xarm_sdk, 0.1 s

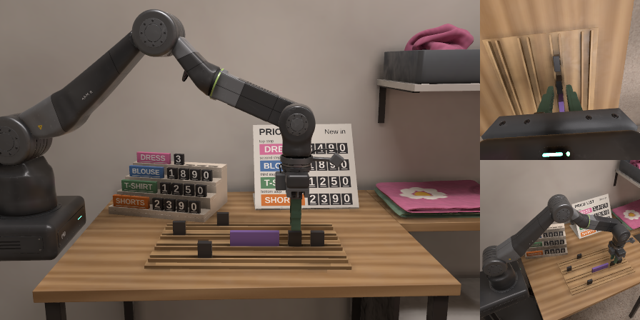R 717 -158 871, 0 0 -100, -6 -100 0, 24. Base. Camera 572 -1167 1225, 2 98 -20, 100 -3 -1
arm.set_servo_cartesian([717.0, -158.3, 870.8, -180.0, 0.2, -3.7])
arm.set_gripper_position(183)
base.move(0.0, 0.0, 0.0)

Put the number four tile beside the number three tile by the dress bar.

arm.set_servo_cartesian([716.2, -158.3, 870.4, -180.0, 0.0, -3.6])
base.move(-0.1, 0.1, 0.0)
